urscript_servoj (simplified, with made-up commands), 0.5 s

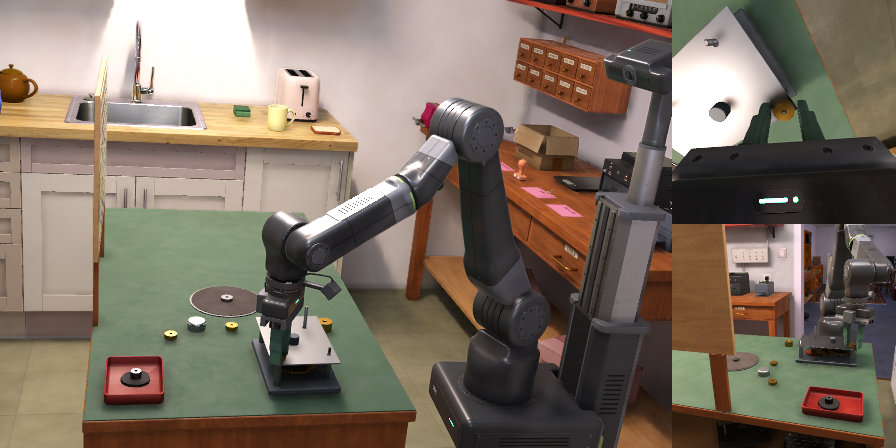R joints -24 34 80 0 66 -133, 550 145 81, 0 0 -100, 39 92 0, 32. Torso joints 410. Base. Camera 733 1509 798, -18 -93 -32, -98 15 10
servoj([-0.4139, 0.5865, 1.3999, 0.0028, 1.1557, -2.3265])
rq_move(180)
set_torso([0.410])
set_base([0.000, 0.000, 0.0000])

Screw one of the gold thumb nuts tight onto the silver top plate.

servoj([-0.4158, 0.5875, 1.3979, -0.0003, 1.1602, -2.9060])
